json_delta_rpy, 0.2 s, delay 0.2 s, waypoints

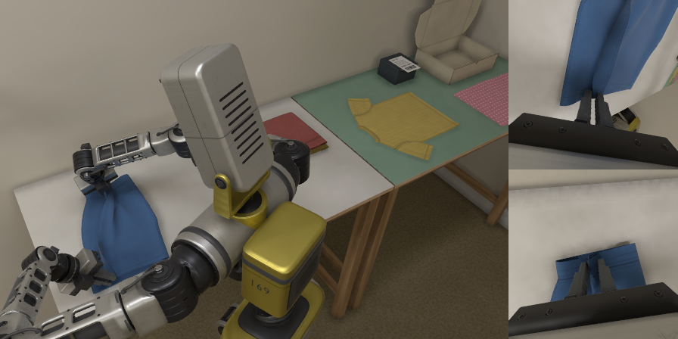R 611 -80 22, 24 -36 -90, -39 -89 25, 19. L 354 149 21, -26 -59 -77, -31 -70 64, 8. Base. Camera -341 577 1100, 39 -63 -67, -83 -56 4

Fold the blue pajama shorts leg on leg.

{"right": {"position": {"x": -2.3, "y": -7.6, "z": 2.6}, "rotation": {"roll": 0.3, "pitch": 0.0, "yaw": 0.2}, "grip": 0.25}, "left": {"position": {"x": -2.6, "y": -6.1, "z": 5.1}, "rotation": {"roll": 0.6, "pitch": -0.3, "yaw": 0.2}, "grip": 0.26}}
